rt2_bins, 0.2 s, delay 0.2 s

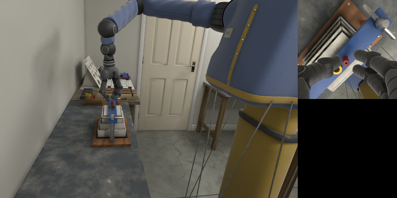R 639 -300 196, -9 -4 -100, -78 -62 9, 21, tips 0 -22 176, 15 21 178, -15 21 178. Camera 671 725 551, -22 -92 -33, -97 20 9

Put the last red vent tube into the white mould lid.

0 136 100 135 128 126 84 221 128 128 128 128 128 128 128 128 128
